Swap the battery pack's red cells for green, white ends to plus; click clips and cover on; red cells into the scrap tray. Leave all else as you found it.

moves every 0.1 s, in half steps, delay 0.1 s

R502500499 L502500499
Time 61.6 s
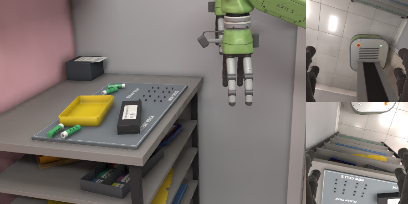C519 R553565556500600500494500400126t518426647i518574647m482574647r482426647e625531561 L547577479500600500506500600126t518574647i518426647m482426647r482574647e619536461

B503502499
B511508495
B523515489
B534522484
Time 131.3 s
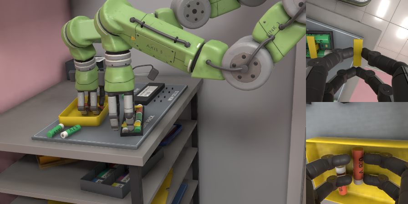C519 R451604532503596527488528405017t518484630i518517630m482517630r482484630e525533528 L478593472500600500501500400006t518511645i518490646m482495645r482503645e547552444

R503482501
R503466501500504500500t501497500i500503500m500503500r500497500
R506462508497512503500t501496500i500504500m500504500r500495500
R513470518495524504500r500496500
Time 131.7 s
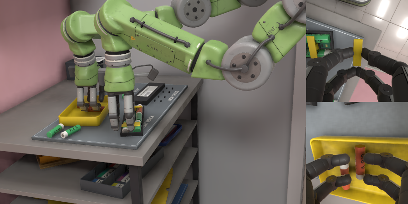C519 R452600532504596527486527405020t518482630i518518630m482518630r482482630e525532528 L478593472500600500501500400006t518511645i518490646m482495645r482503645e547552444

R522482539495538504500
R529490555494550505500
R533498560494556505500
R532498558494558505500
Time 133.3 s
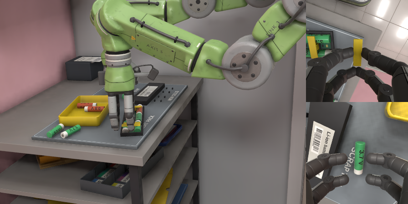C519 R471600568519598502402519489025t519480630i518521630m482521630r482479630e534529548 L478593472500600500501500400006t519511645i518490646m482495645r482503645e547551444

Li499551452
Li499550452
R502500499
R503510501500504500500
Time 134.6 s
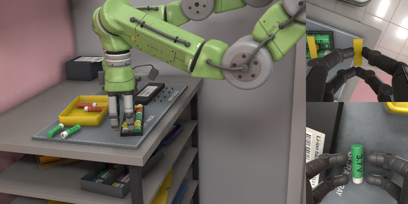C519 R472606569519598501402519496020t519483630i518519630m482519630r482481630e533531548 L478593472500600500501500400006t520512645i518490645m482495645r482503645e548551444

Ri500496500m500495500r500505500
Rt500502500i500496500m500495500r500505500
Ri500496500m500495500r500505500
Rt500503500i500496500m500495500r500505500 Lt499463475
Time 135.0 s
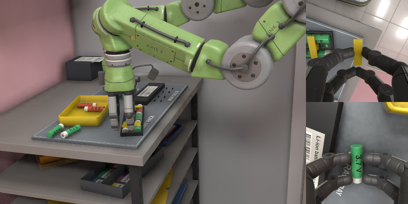C519 R472606569519598501402519496013t519486630i518515630m482514631r482486631e533531548 L478593472500600500501500400006t520512645i518490645m482495645r482503645e547551444

Rt500503500i500496500m500501500r500499500
Rt500500499i500498499m500497498r500504498
Rt500503497i500493496m500492495r500508495
Rt499506495i500489493m500487493r500513492
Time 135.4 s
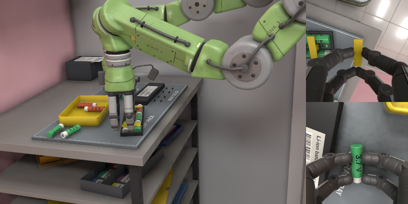C519 R472605569519598501402519496011t519486631i518514631m482514631r482487631e533531548 L478593472500600500501500400006t519512645i518490645m482495645r482503645e547551444

Ri500489493
hold
hold
R502482499
R502466499498498501500t501507496
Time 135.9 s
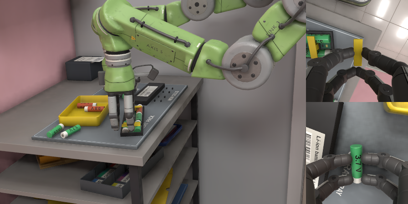C519 R472605569519598501402519496011t518486630i518513630m482514630r482487631e534531548 L478593472500600500501500400006t519512645i518490645m482495645r482503645e547551444

R502462495496486502500
R504470485494472501500
R506478464489450500500
R508486444485430500500
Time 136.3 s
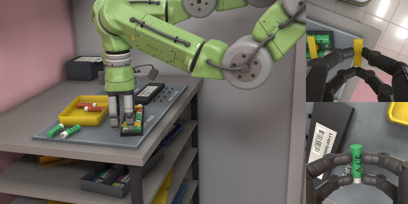C519 R472599567518598500403518481011t519486630i518513630m482513630r482486631e535529548 L478593472500600500501500400006t519512645i518490645m482495645r482503645e547551444

R508494439483422501500
R507498442483420501500
R508500444483420501500
R508500444484420503500
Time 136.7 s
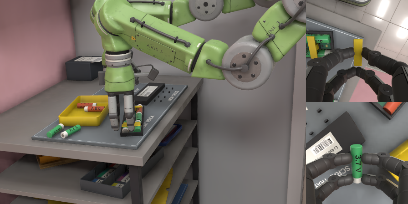C519 R473598554518598499429512430011t519486630i518513630m482513630r482486631e538531543 L478593472500600500501500400006t519512645i518490645m482495645r482503645e547551444

R508500444484420503500e512520482 Le498498501
R508498444484420503500e508520483
R508498444482422504500
R506498445482422504500
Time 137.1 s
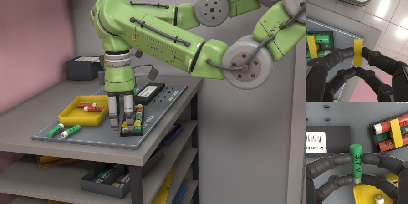C519 R474598542517599497480501402011t519486630i518513630m482513630r482486631e541535540 L478593472500600500501500400006t519512645i518490645m482495645r482503645e547551444

R507500447485420505500
R508500444485420505500
R509498446485420505500
R509498446485420505500
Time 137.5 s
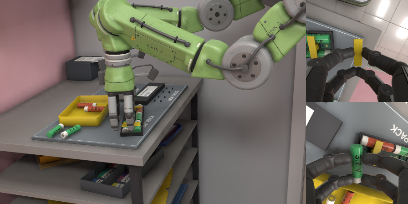C519 R476598529516599495544489411011t519486630i518513630m482513630r482486631e543538535 L478593472500600500501500400006t519512645i518490645m482495645r482503645e547551444

R506498445484420507500
R506498445484420507500
R507498447485420507500
R509498446485422507500
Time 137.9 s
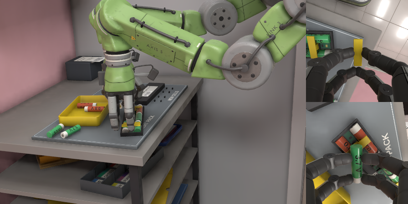C519 R477598518515599493586484452011t519486630i518513630m482513630r482486631e544540532 L478593472500600500501500400006t519512645i518490645m482495645r482503645e547551444

R507498447485426507500
R507500453488434508500
R505504467492452506500
R503510483495472502500
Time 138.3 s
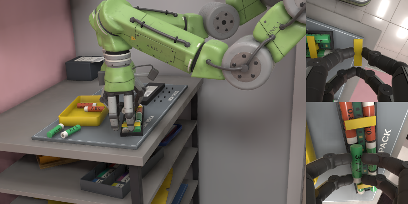C519 R478598509514599492599486494011t519486630i518513630m482513630r482486631e544542530 L478593472500600500501500400006t519512645i518490645m482495645r482503645e547551444

hold
R502502499498498501500
hold
hold
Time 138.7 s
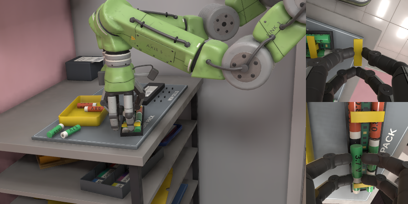C519 R478599507514599491599486502011t519486630i518513630m482513630r482486631e544543529 L478593472500600500501500400006t519512645i518490645m482495645r482503645e547551444

R504508500
R504516500
R503520501
R501516502
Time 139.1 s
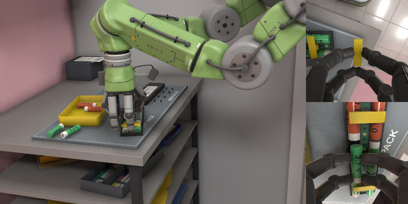C519 R478601507514599491599486502011t519486630i518513630m482513630r482486631e544544530 L478593472500600500501500400006t519512645i518490645m482495645r482503645e547551444

R502510504
R502502504
R502502504504500500500
R503502501509500500500
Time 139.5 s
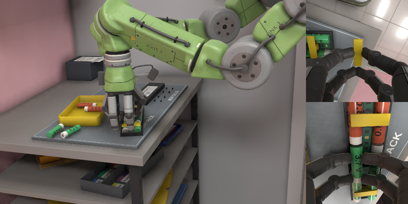C519 R478604508514599491599486502011t519486630i518513630m482513630r482486631e545545530 L478593472500600500501500400006t519512645i518490645m482495645r482503645e547551444

R503502501512498501500
R502502499512498501500t500505498i500491495m500490495r500510495
Rt500502499i500497498m500497498r500504498
R503500501t500499500i500501500m500501500r500499500
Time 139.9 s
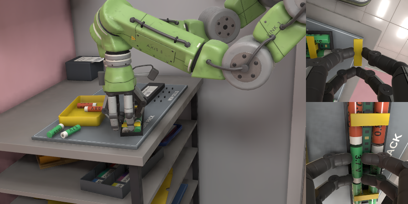C519 R478604508514599499599486502011t519486630i518513630m482513630r482486631e544545528 L478593472500600500501500400006t519512645i518490645m482495645r482503645e547551444

Rt500498500
Rt500497500i500502500m500502500r500497500 Lt500463474i500550454
Rt500497500i500503500m500503500r500497500
Rr500497500
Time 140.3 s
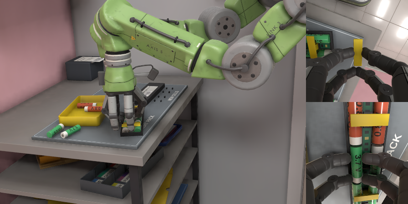C519 R478604508513599499599487502015t519484630i518515630m482515631r482485631e544545528 L478593472500600500501500400006t519512645i518490645m482495645r482503645e547551444

hold
R500498500
R502486499
R504474500502500499500
R516476506
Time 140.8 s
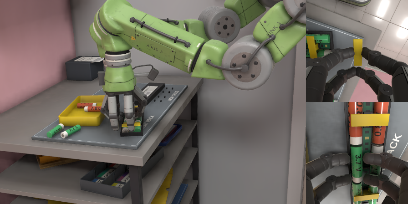C519 R478603508513599499599487502018t519483630i518517630m482517631r482483631e544544528 L478593472500600500501500400006t519512645i518490645m482495645r482503645e547551444

R526486508i500501500
R526502508
R515512504
R507520501
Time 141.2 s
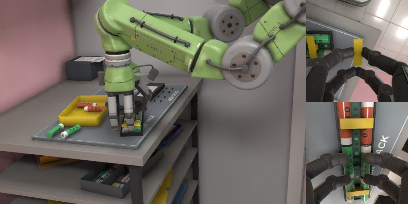C519 R482601509514599500599486502019t519483630i518517630m482517631r482483631e548544529 L478593472500600500501500400006t519512645i518490645m482495645r482503645e547551444

R502522499
R503526501t500499501
R505530502t500498503r500497503
R507530501t500496505r500495505
